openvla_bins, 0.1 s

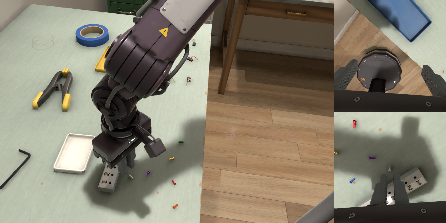R -87 115 593, -4 70 72, -63 54 -56, 10. L 44 230 222, -5 70 72, -49 -64 59, 110. Camera 545, 5 -70 -72

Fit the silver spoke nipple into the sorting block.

128 129 130 129 128 130 24 128 128 128 128 128 128 255
